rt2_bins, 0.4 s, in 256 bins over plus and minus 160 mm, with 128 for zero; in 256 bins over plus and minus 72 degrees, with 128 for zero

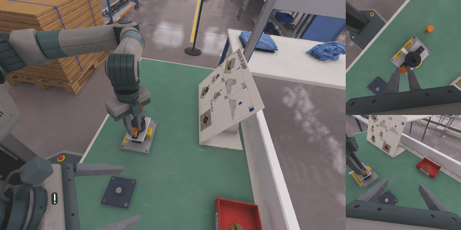R 619 -100 187, 57 42 -71, 59 -81 0, 110. L 556 135 104, 0 0 -100, 60 80 0, 24. Base. Camera 714 -188 590, -4 66 -75, 98 16 8

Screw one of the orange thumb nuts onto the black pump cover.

0 128 128 128 128 128 128 36 128 128 128 128 128 123 178 128 128 128
